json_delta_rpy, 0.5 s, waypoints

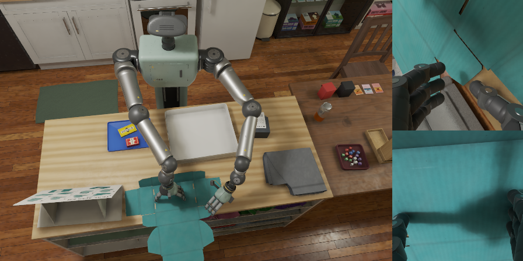R 711 -14 20, 13 4 -99, -12 99 3, 126, tips 0 -74 145, 23 71 148, 0 74 147, -23 74 147. L 786 207 32, 45 -50 -74, -49 56 -67, 31, tips 0 25 145, 23 -24 147, 0 -24 146, -23 -24 146. Base. Camera 1189 30 1584, -49 7 -87, 6 100 4

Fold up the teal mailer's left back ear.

{"right": {"position": {"x": -4.4, "y": -2.5, "z": -21.2}, "rotation": {"roll": -0.6, "pitch": -0.9, "yaw": 0.0}, "thumb": {"thumb_x": 0.0, "thumb_y": 3.2, "thumb_z": 1.3}, "index": {"index_x": 0.0, "index_y": -7.1, "index_z": 3.0}, "middle": {"middle_x": 0.0, "middle_y": -0.4, "middle_z": 0.2}, "ring": {"ring_x": 0.0, "ring_y": -0.3, "ring_z": 0.1}}, "left": {"position": {"x": -1.0, "y": -8.3, "z": -1.1}, "grip": 0.28, "thumb": {"thumb_x": 0.0, "thumb_y": 3.1, "thumb_z": 0.6}, "index": {"index_x": 0.0, "index_y": -0.1, "index_z": -0.3}, "middle": {"middle_x": 0.0, "middle_y": -0.3, "middle_z": 0.1}, "ring": {"ring_x": 0.0, "ring_y": -0.3, "ring_z": 0.1}}, "base": {"forward": -0.1, "left": -0.1, "turn_left": 0.0}}
